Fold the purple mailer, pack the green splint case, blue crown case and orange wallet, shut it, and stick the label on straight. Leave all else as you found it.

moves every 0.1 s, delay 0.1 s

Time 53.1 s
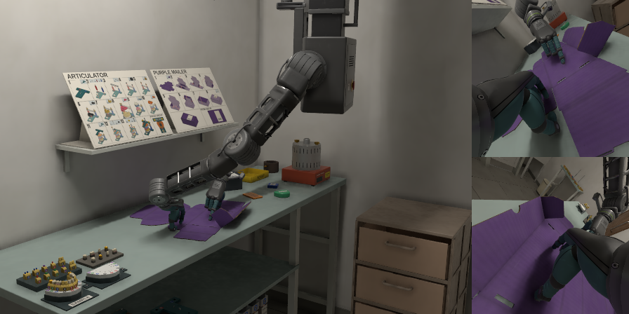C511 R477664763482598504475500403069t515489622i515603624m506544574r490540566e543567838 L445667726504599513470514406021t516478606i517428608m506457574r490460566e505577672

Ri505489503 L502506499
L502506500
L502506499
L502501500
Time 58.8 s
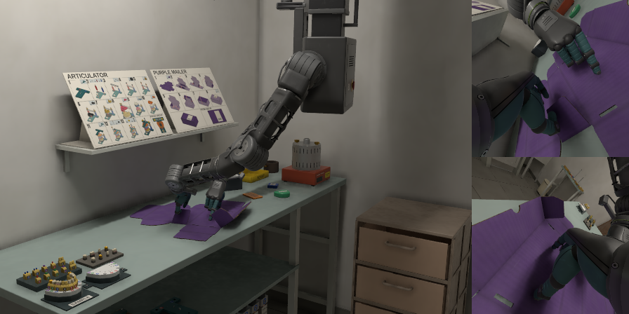C511 R477664764482598504476500403068t516490622i516602625m506544574r490540566e543567838 L445658754479596521470514406020t517478606i517428608m506457574r490460566e511582672

L493500477498500500500e500498492
L492503480497500501500
L494504487497500501500
L500502494
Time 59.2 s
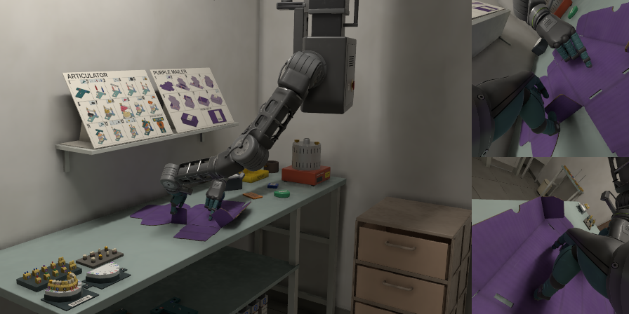C511 R477664764482598504476500403068t516490622i516602625m506544574r490540566e543567838 L442657745478596519470512405020t517478606i517428608m506457574r490460566e511581668

hold
hold
hold
hold
hold
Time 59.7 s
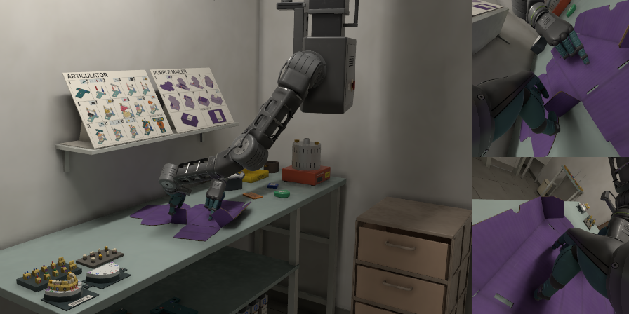C511 R477664764482598504476500403068t516490622i515602625m506544574r490540566e543567838 L441657744478596518470511405020t517478606i517428608m506457574r490460566e511581668

hold
hold
Ri503489503
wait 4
Ri504490503
Ri504490502
Ri504491502
hold
hold
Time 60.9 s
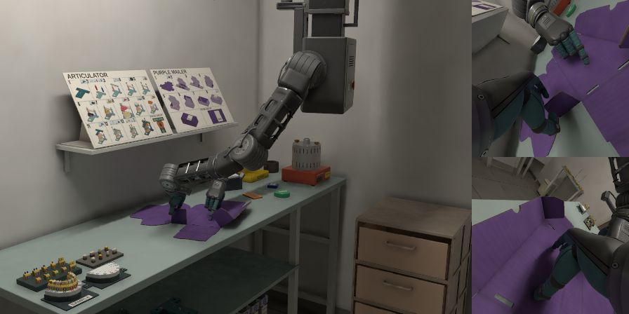C511 R477664764482598504476500403068t516490622i515603624m506544574r490540566e543567838 L441657744478596518470511405020t517478606i517428608m506457574r490460566e511581668

hold
Ri504490503
Ri504489503
hold
hold
hold
hold
hold
hold
hold
hold
hold
hold
hold
hold
hold
hold
Ri505489503
hold
hold
hold
hold
hold
Ri504489503
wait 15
L502502498t500495500i500505500
L502503497
L502503497i501505500
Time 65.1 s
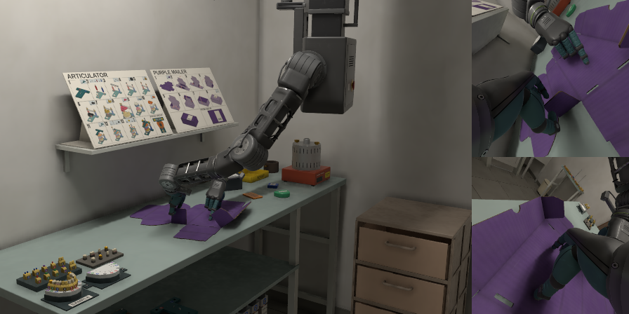C511 R477664764482598504476500403068t516490623i515602625m506544574r490540566e543567838 L441657744478596518470511405017t517476606i517431608m506457574r490460566e511581668

Lt501498500i501505500
Li501505500
Lt500498500i500505500
Lt500497500i500505500
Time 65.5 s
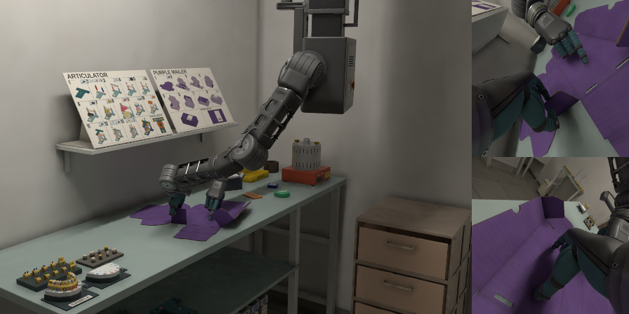C511 R477664764482598504476500403068t516490622i515602625m506544574r490540566e543567838 L441658743478596518470511405011t518473606i518437608m506457574r490460566e511581667

Lt500496500i500505500
Lt500496500i500505500
Lt500496500i500505500
Lt500497500i500505500
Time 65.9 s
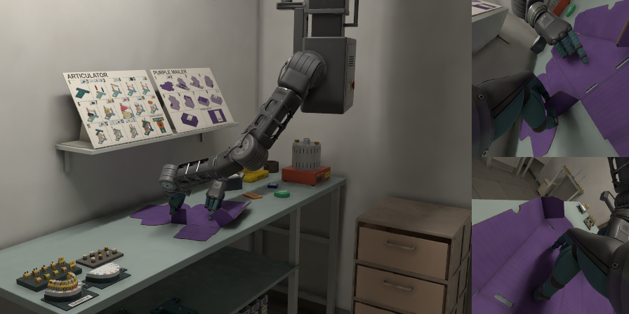C511 R477664764482598504476500403068t516490622i515602625m506544574r490540566e543567838 L441658743478596518470511405003t517468606i518442608m506457574r490460566e511581667

Lt500497500i501505500
Lt500497500i500505500
Lt500499499i500502499
Lt501494497i501506496m500500498r500499498
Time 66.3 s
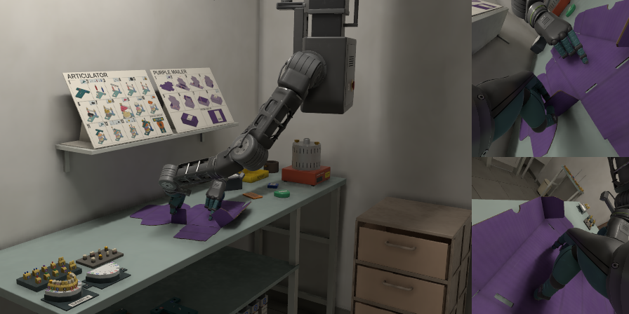C511 R477664764482598504476500403068t516490622i515602625m506544574r490540566e543567838 L441658743478596518470511405000t517465607i519448608m506457574r490460566e511581667

Lt501492496i502508495m500500497r500500497
Lm500500497
Lm500500497r500500497
Lt501492496i501507496m500500497r500500497
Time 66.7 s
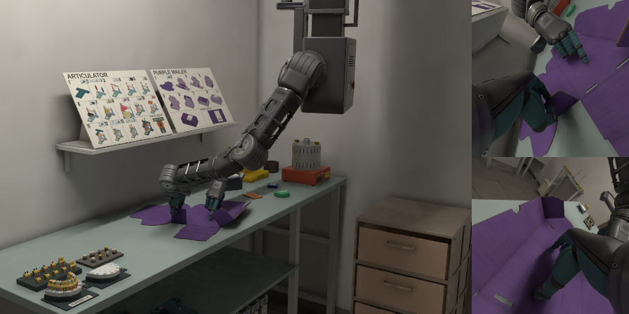C511 R477664764482598504476500403068t516490623i515602625m506544574r490540566e543567838 L441658743478596518470511405000t518463606i520449607m506457571r490460563e511581668

Lm500500497
Lm500500497r500500497
hold
Lm500500497r500499497
hold
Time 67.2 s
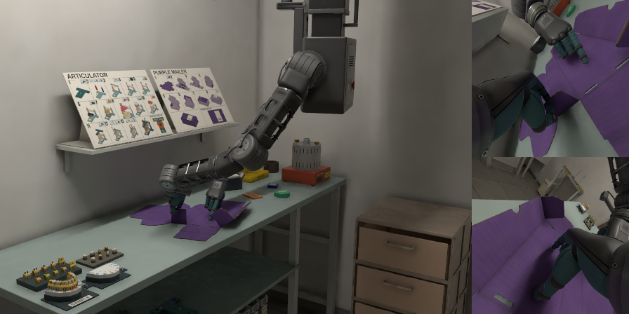C511 R477664764482598504476500403068t516490623i515602625m506544574r490540566e543567838 L441658743478596518470511405000t517463606i519449608m507457567r490460560e511581667

hold
Lm500499498r500499498
hold
Ri504489503
Ri503489503
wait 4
L505498497500500501500
Ri504490502 L508495495501500502500
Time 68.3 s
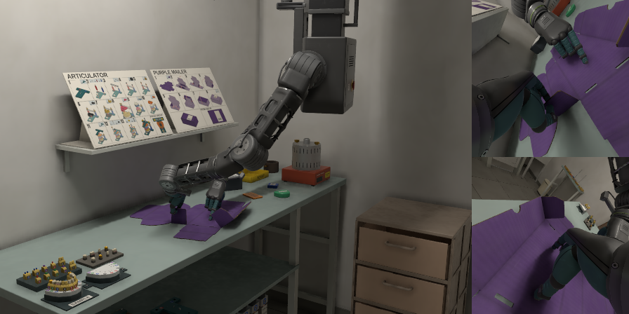C511 R477664764482598504476500403068t516490622i515602625m506544574r490540566e542567838 L441658743478596518470511405000t517463606i519449608m507456563r490458556e511581667

L515493493501500504500
L520492493501499505500t502491496i502508495m500499499r500499500
L527494492502499506500t501490495i502509494
Ri502489503 L530496491502499507500t502489494i503510493
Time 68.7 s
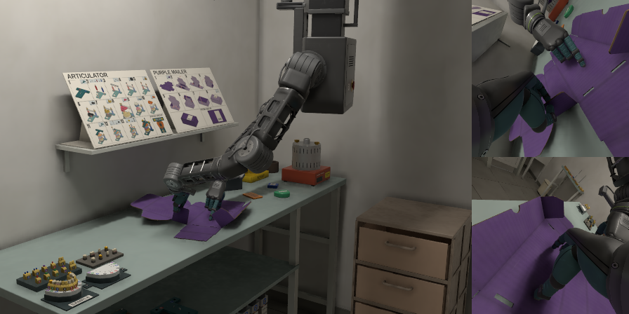C511 R477664763482598504476500403068t516490623i516603624m506544574r490540566e543567838 L444655742474595519470511405000t517463606i519449608m507456563r490458556e516582660

Ri501488503 L532500491502500507500t502489493i503511492
L532505491502500507500t503488493i503512491
L530511491502500506500
L528515492502499505500
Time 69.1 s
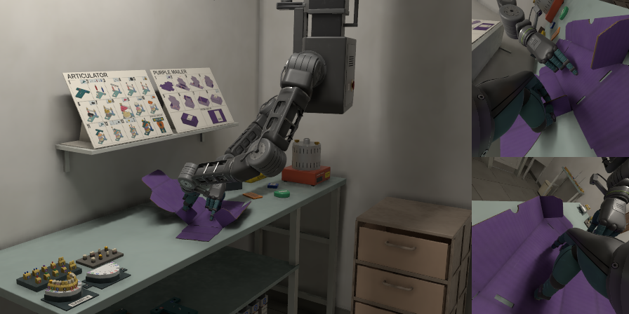C511 R478664763483598504477500403068t516490623i517603625m506544574r490540566e543567838 L454653738463590522470511405000t516463606i519449608m507455562r490457556e526582650

Ri500488503 L523518493501500504500
L518517495501500504500
L511513497
hold
